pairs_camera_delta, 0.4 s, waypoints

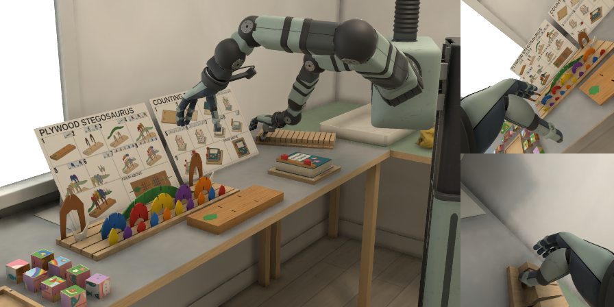R 106 -81 2481, -36 70 61, -59 -68 44, 50, tips 13 7 105, 18 70 105, 4 70 105, -10 72 102. L -70 -71 1478, 0 96 29, 80 17 -57, 81, tips 13 10 103, 18 -89 104, 3 -89 105, -11 -90 102. Base. Camera 694, 0 -96 -30

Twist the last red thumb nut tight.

R: position x=-2 y=-15 z=+1 rotation rx=+0.3 ry=-0.7 rz=+0.0 grip=-4 thumb thumb_x=-2 thumb_y=+4 thumb_z=-1 index index_x=+0 index_y=+0 index_z=+0 middle middle_x=+0 middle_y=+0 middle_z=+0 ring ring_x=+0 ring_y=+0 ring_z=+0 | L: position x=+0 y=+0 z=+1 | base forward=+0 left=+0 turn_left=+0.0
